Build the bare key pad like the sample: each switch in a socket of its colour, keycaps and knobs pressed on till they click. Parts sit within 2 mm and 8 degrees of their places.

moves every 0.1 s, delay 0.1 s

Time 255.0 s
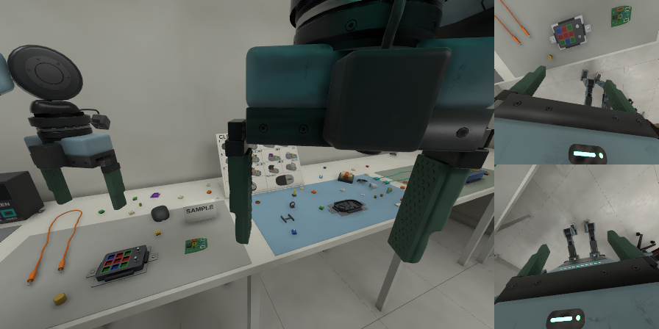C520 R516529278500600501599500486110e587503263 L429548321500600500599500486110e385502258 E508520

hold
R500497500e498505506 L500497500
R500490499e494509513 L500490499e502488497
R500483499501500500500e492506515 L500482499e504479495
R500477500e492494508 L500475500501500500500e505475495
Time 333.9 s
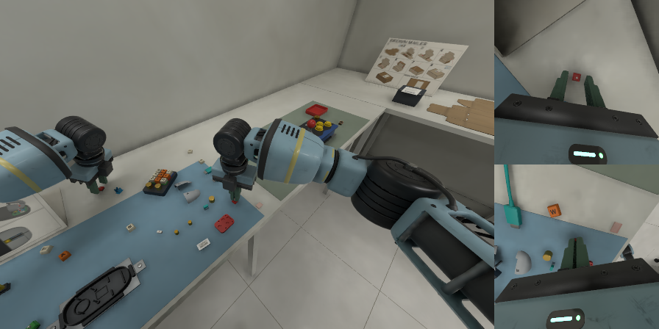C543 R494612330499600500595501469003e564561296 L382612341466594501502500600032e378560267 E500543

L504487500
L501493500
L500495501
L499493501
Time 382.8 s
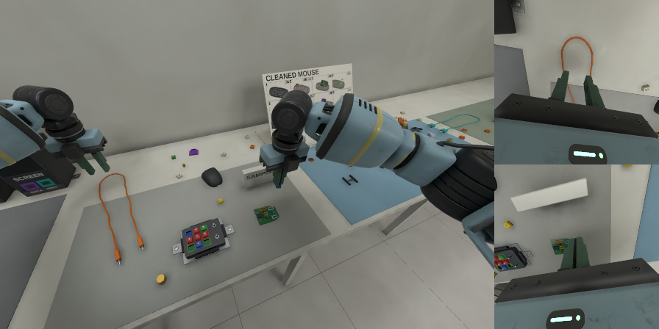C543 R525598333500600500592500539003e591554294 L387598345500600500595500530030e378551269 E500543

L488500507
hold
hold
hold
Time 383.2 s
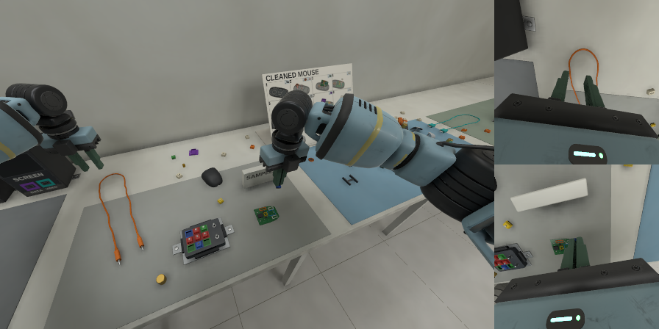C543 R525598333500600500592500539003e591553293 L382598348500600500596500526030e380550271 E500543

hold
B500500499
B500500491
B499500476
B499499460
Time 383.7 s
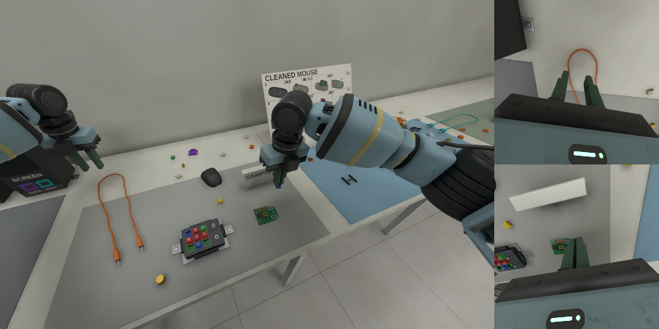C543 R525598333500600500592500539003e591553293 L382598348499600500596501527030e380550272 E500543

B499499447
B499499438
B499499433
B499499434
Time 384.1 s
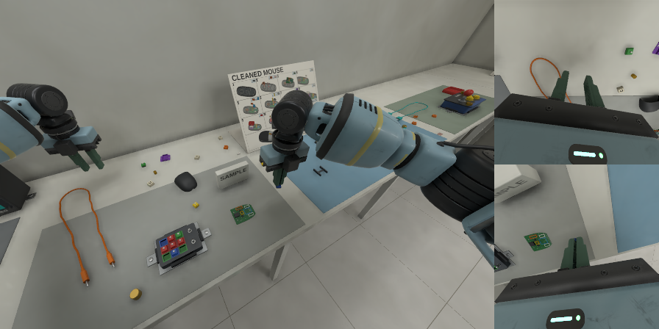C543 R525598333500600500592500539003e591553293 L382598348499600500596501526030e380550271 E500543

B499500439
B499500449
B500500463
B500500479
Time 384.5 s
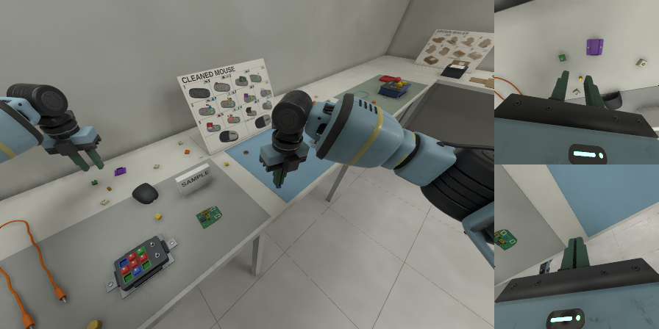C543 R525598333500600500592500539003e591553293 L382598348499600500596501527030e380550271 E500543

hold
hold
hold
hold
